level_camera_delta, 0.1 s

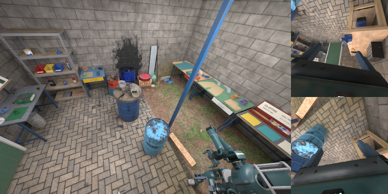R 691 1082 266, -17 98 -1, 6 0 -100, 110. L 477 978 52, -67 74 7, -10 0 -100, 110. Base. Camera 1540, 5 69 72, 100 -7 0

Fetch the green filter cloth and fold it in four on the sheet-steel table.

R502499501500500500500 L502499501500500500500 B526508500
